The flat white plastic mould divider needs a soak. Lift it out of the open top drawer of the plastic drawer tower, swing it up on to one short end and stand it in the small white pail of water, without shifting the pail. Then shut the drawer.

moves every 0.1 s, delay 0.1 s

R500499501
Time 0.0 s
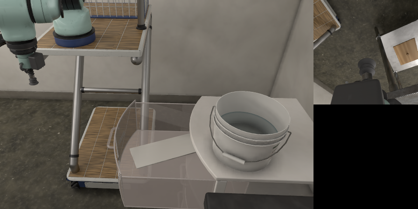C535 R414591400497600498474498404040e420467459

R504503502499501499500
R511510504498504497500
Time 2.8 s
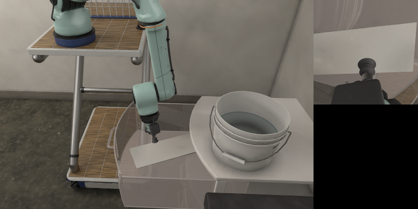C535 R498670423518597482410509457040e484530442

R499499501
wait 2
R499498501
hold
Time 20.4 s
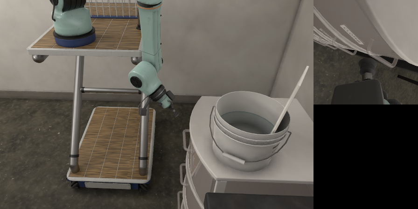C535 R517645434564573475554435447040e485517449

R484480501502501507500
R489485501501501506500
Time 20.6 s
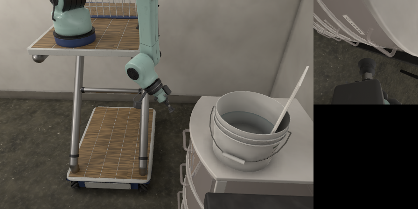C535 R513640435559577475557439445040e483510452

R494491501
hold
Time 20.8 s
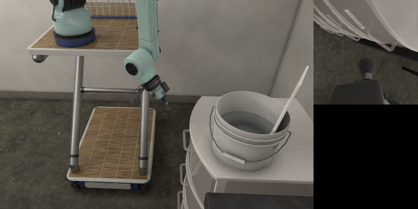C535 R511638435556579475559441444040e482505454

hold
hold
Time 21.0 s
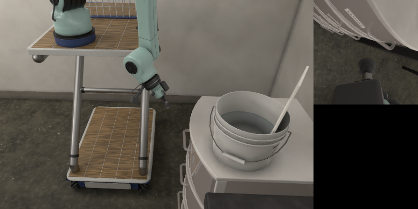C535 R511638435556579475559441444040e481504455

hold
hold
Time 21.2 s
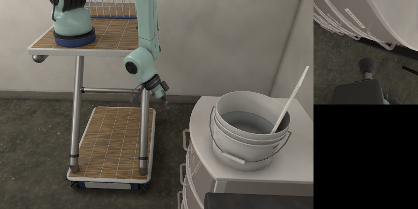C535 R511638435556579475559441444040e481505455

hold
hold
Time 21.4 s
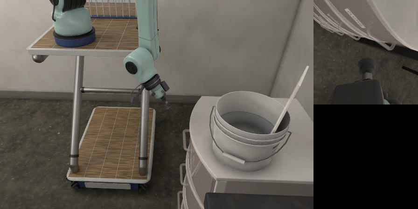C535 R511638435556579475559441444040e481505455

hold
hold
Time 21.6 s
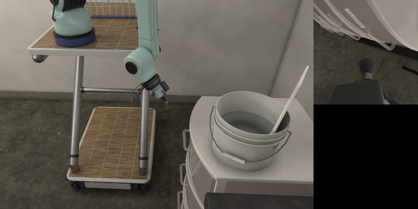C535 R511638435556579475559441444040e481505455

done
